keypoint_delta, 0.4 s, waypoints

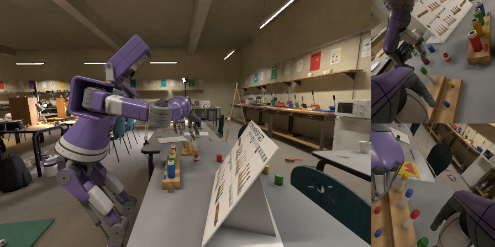R 50 220 1037, 0 100 0, 66 0 75, 18, tips 15 24 124, 15 70 126, 6 44 74, -10 40 66. L -54 238 1143, 0 100 0, -71 0 71, 17, tips 15 -24 125, 15 -69 125, 7 -43 74, -10 -40 66. Base. Camera 1181, 0 15 99, 100 1 0

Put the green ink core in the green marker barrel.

R500508499498501497504500504t500500500i500500500m500500500r500500500 L500500499497500504503500497t500501500i499500500m500500500r500500499 B500500500
